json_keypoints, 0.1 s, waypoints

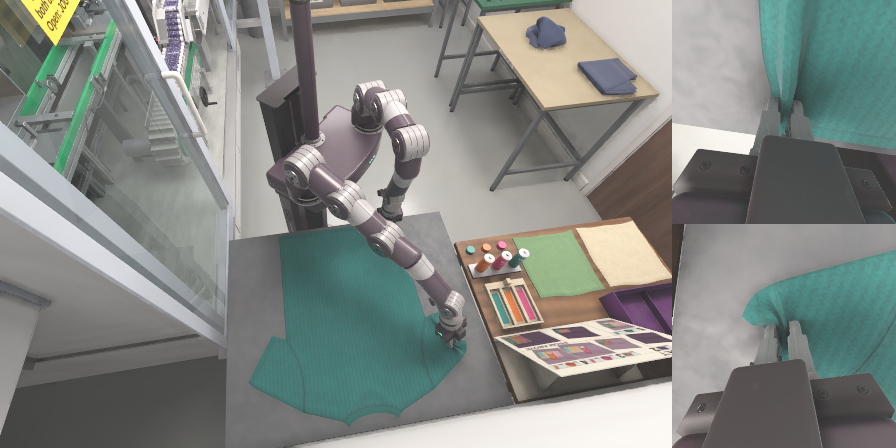R 690 -259 152, 34 -11 -93, -31 -95 -1, 14. L 283 12 148, 0 0 -100, -72 -69 0, 14. Base. Camera 512 -666 1302, -30 42 -85, 82 57 -1
{"right": {"points": [648.8, -246.1, 264.2, 695.5, -242.6, 152.3, 684.8, -275.2, 152.1]}, "left": {"points": [282.7, 12.1, 268.3, 270.9, 0.3, 148.3, 295.4, 23.5, 148.3]}, "base": [0.0, 0.0, 0.000]}

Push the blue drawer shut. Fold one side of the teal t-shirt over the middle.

{"right": {"points": [647.6, -250.3, 260.5, 693.3, -246.6, 148.3, 682.7, -279.0, 148.2]}, "left": {"points": [280.0, 11.2, 266.4, 268.5, -1.0, 146.4, 292.7, 22.2, 146.4]}}
